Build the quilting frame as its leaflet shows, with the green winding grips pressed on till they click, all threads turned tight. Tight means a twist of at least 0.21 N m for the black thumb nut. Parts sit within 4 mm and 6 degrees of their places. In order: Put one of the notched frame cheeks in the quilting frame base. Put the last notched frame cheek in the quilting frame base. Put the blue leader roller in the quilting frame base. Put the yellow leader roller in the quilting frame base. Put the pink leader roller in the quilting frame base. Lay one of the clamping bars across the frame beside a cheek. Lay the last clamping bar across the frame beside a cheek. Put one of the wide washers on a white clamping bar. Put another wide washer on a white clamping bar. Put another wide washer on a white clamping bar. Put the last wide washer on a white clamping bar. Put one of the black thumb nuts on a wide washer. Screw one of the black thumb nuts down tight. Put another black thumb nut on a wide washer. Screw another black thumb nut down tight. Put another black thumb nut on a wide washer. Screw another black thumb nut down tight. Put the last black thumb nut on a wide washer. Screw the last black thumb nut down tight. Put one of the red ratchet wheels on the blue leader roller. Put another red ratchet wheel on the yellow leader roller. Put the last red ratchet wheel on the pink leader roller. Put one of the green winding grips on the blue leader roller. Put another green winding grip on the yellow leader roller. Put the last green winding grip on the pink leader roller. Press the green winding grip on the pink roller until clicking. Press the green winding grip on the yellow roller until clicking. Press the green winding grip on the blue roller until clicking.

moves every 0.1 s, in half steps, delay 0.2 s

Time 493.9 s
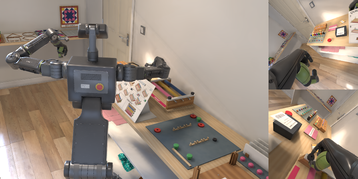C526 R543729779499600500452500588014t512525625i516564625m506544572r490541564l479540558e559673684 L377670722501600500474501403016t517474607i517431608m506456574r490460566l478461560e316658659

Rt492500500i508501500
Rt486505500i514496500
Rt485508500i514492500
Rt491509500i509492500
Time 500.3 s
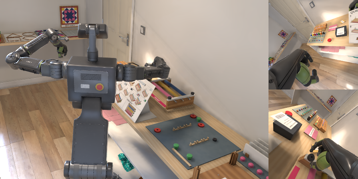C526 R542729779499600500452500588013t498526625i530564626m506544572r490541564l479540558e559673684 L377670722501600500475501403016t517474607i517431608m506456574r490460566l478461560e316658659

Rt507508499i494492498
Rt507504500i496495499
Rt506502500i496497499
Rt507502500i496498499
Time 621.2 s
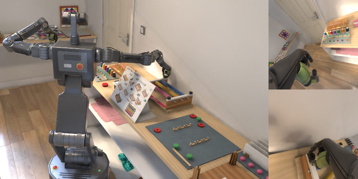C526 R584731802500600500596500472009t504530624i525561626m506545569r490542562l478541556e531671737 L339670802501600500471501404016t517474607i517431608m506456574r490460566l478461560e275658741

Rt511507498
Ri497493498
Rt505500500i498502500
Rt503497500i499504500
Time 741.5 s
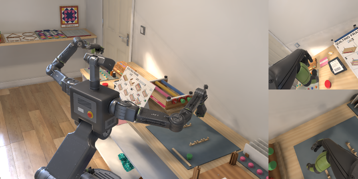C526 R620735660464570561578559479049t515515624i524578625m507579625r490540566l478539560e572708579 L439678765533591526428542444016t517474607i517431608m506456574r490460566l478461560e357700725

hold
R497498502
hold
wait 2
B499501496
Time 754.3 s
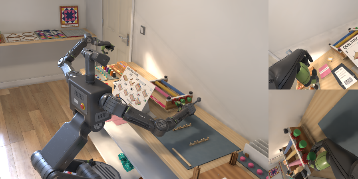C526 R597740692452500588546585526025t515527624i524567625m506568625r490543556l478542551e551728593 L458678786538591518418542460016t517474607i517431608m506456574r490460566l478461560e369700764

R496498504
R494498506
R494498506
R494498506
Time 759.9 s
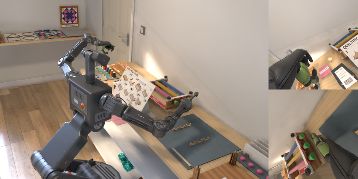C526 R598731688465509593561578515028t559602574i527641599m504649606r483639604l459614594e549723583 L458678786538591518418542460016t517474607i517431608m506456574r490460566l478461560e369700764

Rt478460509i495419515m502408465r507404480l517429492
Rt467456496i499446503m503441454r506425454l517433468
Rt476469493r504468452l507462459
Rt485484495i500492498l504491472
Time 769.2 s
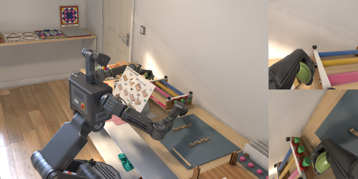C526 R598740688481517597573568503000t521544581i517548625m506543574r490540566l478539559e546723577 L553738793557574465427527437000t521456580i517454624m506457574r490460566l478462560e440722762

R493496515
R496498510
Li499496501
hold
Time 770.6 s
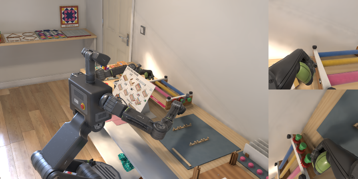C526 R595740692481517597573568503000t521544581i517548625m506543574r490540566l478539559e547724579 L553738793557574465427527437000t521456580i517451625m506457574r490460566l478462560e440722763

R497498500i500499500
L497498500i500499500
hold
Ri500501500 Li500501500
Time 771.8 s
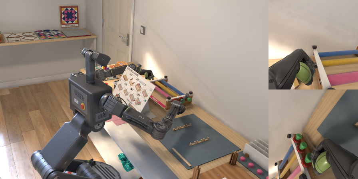C526 R595740693481517597573568503000t521544581i517548624m506543574r490540566l478539559e547724579 L553738793558574465427527437000t521456580i517453624m506457574r490460566l478462560e440722763

R489496511 L503498486
R489496514 L506498483
R487496515i500501500 L507498482i500499501
R486496517
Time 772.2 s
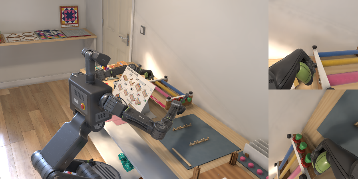C526 R595740693482517597573568502000t521544581i517547624m506543574r490540566l478539559e547724580 L553738792558574466427527437000t521456580i517453624m506457574r490460566l478462560e440722763

L509498480i499497501
Li500499500
hold
hold
R486496517 Li499497501
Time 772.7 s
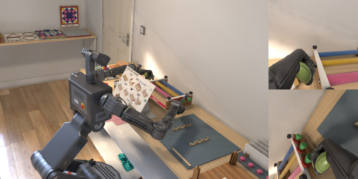C526 R595740693482517597574568502000t521544581i517548624m506543574r490540566l478539559e547724580 L553738792558574466428527437000t521456580i517451625m506457574r490460566l478462560e439722763

R484496518 L512498477i499496501
R483496520 L513498476i499497501
R484494521i499502501 L514500475i500498501
Li499497501
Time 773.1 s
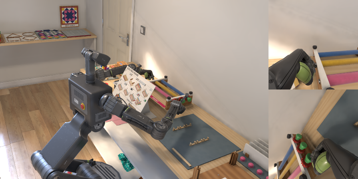C526 R595740693482518597574568501000t521544581i517548624m506543574r490540566l478539559e547724580 L553738792558574466428527436000t521456580i517451625m506457574r490460566l478462560e439721763

R483496520 Li500499500
Li500501500
hold
L514498475
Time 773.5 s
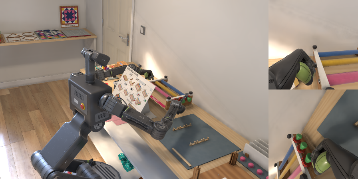C526 R595740693482518597574568501000t521544581i517550625m506543574r490540566l478539559e547724580 L553738792558575466428527436000t521456580i517452625m506457574r490460566l478462560e440722763

R486498517i500499500 L512498477
R490498513 L507498485i500501500
R493498507i500498499 L503498492
R496496501 L497498497
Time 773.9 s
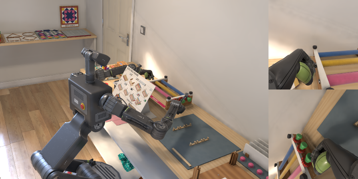C526 R595740693482517597574568501000t521544581i517550625m506543574r490540566l478539559e547724580 L553738792558574466428527436000t521456580i517451625m506457574r490460566l478462560e440722763

R502496490i500498499 L496498499
R510496479i500497499
R524496482i500499500 L497496500
R538498499
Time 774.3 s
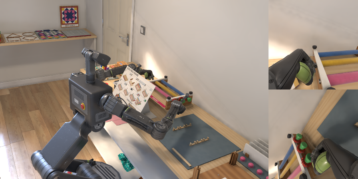C526 R595740692481517597573568503000t521544581i517548624m506543574r490540566l478539559e547724578 L553738792557574465427527437000t521456580i517453624m506457574r490460566l478462560e440722763

R548498517
R551498526
R545496526 Li500499500
R535496522 Li500498501
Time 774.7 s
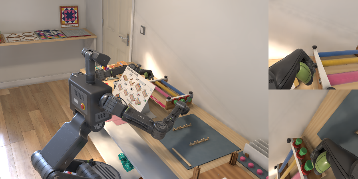C526 R605740692480517597573568503000t521544581i517548625m506543574r490540566l478539559e549726586 L553738793557574465427527437000t521456580i517453624m506457574r490460566l478462560e440722763

R521498513
R508498506 L496498499
hold
Li500499500
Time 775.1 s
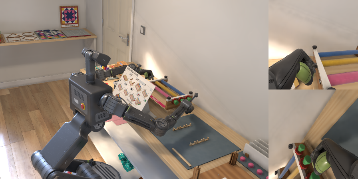C526 R611740696480517597573568503000t521544581i517548624m506543574r490540566l478539559e551727592 L553738793557574465427527437000t521456580i518453624m506457574r490460566l478462560e440722763

hold
hold
R497496500
Li499498501
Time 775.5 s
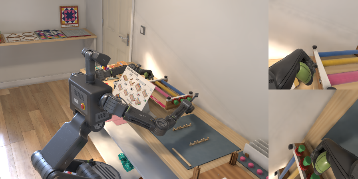C526 R612740696481517597573568503000t521544581i517548624m506543574r490540566l478539559e551727592 L553738793557574465427527437000t521456580i518454624m506457574r490460566l478462560e440722763

R496496501
hold
hold
hold
R496498501
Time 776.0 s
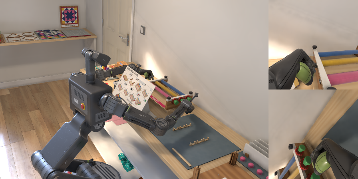C526 R611740696481517597573568503000t521544581i517548624m506543574r490540566l478539559e551727592 L553738793557574465427527437000t521456580i517452625m506457574r490460566l478462560e440722763

R494498506
R491498508
R493496510
R493496510
R494496508
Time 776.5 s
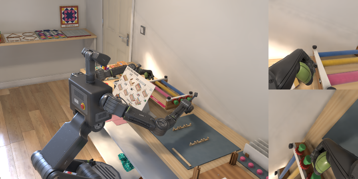C526 R610740698480517597573568503000t521544581i517548624m506543574r490540566l478539559e551727593 L553738793557574465427527437000t521456580i517452625m506457574r490460566l478462560e440722763

R493496507
R491496508
R491496508
R493496510
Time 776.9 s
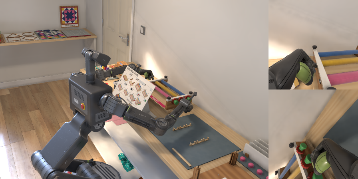C526 R609740700481517597573568503000t521544581i517548624m506543574r490540566l478539559e551727594 L553738793557574465427527437000t521456580i517452625m506457574r490460566l478462560e440722763

R493498510
R497498500i500501500
hold
hold
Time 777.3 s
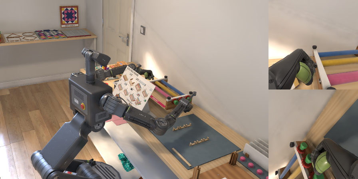C526 R609740700481517597573568503000t521544581i517547624m506543574r490540566l478539559e551727595 L553738792557574465427527437000t521456580i517452625m506457574r490460566l478462560e440722763

Ri500502501
Ri499503501
Ri499502501
Ri500498499
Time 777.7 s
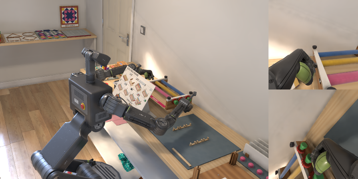C526 R609740700481517597573568503000t521544581i517549625m506543574r490540566l478539559e551727595 L553738793557574465427527437000t521456580i517452625m506457574r490460566l478462560e440722763

R496498501 L497498497
R494498506 L500498494
R491496508i500501500 L501498493
R489496511i500502501 L503498489
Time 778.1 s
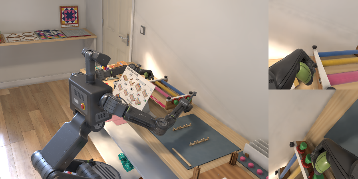C526 R609740700481517597573568503000t521544581i517548624m506543574r490540566l478539559e551727595 L553738792557574465427527437000t521456580i517452625m506457574r490460566l478462560e440722763

R489496514 L504498487
R487496515 L506498483
R486498520i500497499 L509498480
R486498522i500496499 L510498479
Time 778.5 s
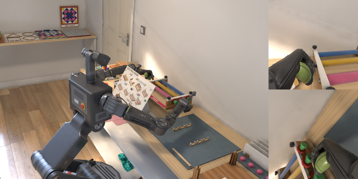C526 R609740701482517597574568502000t521544581i517550625m506543574r490540566l478539559e551727595 L553738792558574466427527437000t521456580i517451625m506457574r490460566l478462560e439722763

L512498477i500502499
R484498521i501496498
hold
Ri500498499 Li500500501
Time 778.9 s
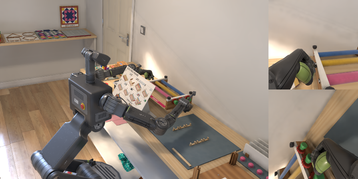C526 R609740701482518597574568501000t521544581i517548624m506543574r490540566l478539559e551727595 L553738792558574466428527436000t521456580i517451625m506457574r490460566l478462560e439722763

hold
R481494521 Li500501500
R480494522 L513498476i501503499
R480494525 L514498475
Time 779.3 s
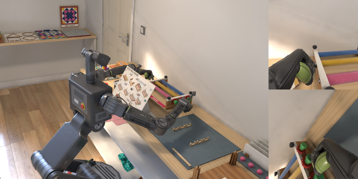C526 R609740701482518597574568501000t521544581i517547624m506543574r490540566l478539559e551727595 L553738792558574466428527436000t521456580i517451625m506457574r490460566l478462560e439722763

R478494527 L514498472
hold
Ri500499500
Ri499500500
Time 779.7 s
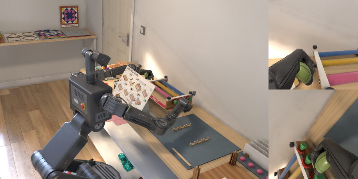C526 R609740701482518597574568501000t521544581i517547624m506543574r490540566l478539559e551727595 L553738792558575467428527436000t521456580i517452625m506457574r490460566l478462560e439722763

hold
Ri500498500
R483498522 L513498476
R487498515i500497499 L507498482i501504498
R490500510 L503498489
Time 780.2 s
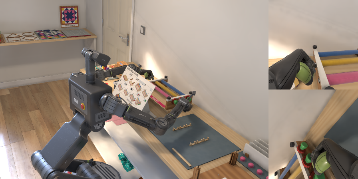C526 R609739701483518597574567501000t521544580i517550625m506543574r490540566l478539559e551727595 L553738792558575467428527436000t521456580i517451625m506457574r490460566l478462560e439722763

R496500504 L500498497i501505498
R501498493i501496499 L499498499
R507496482 L496498499
R523496480i500499500 Li501505498
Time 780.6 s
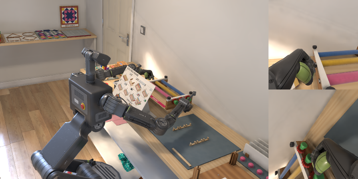C526 R609740701481517597573568503000t521544580i517548624m506543574r490540566l478539559e551727595 L553738793558574465427527437000t521456580i517452624m506457574r490460566l478462560e440722763

R538498493i500501500
R547498510i499502501
R546498522
R544498525 Li500502499
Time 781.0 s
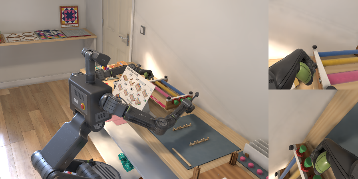C526 R615740699480517597573568503000t521544580i518546624m506543574r490540566l478539559e552727600 L553738792557574465427527437000t521456580i518456623m506457574r490460566l478462560e439722763

R538496522 Li500502499
R524496513 Li500503499
R508496506
hold
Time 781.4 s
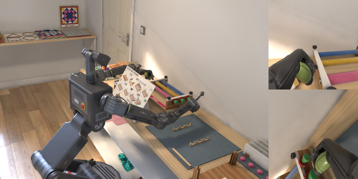C526 R624740703480516597573568503000t521544580i517548624m506543574r490540566l478539559e553725610 L553738793557574465427527437000t521456580i518457622m506457574r490460566l478462560e439722763

Li500502499
Li500501499
R497498503 Li500501500
R497498506
R497496508 Li500499500
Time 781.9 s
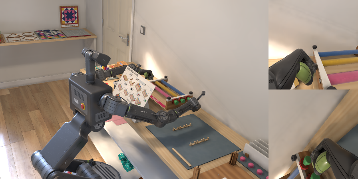C526 R625740704481517597573568503000t521544580i517548624m506543574r490540566l478539559e554725612 L553738792557574465427527437000t521456580i519460621m506457574r490460566l478462560e439722763

R497496511 Li500498501
R497496511 Li499496502
R494496511 Li499495502
R493496510 Li499498501
